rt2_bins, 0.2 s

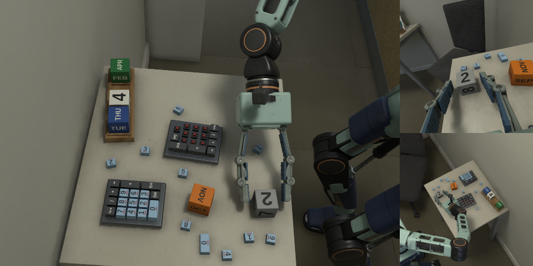R 404 208 37, -7 86 -50, 100 8 0, 64. Camera 564 632 800, -4 -58 -81, -100 -3 6

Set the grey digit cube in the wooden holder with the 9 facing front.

0 128 128 128 128 128 128 137
